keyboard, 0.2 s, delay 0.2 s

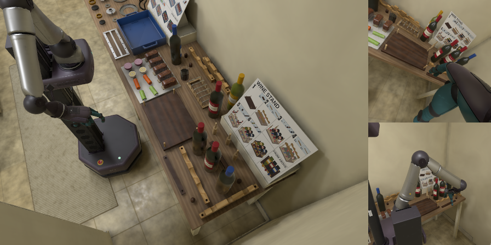R -437 916 518, 1 100 -1, 97 -1 24, 96, tips 15 -12 123, 24 105 124, 6 106 125, -10 40 66, -22 39 60. Base. Camera 1255, -2 87 49, 100 2 0

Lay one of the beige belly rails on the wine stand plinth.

B 11 -41 0.9
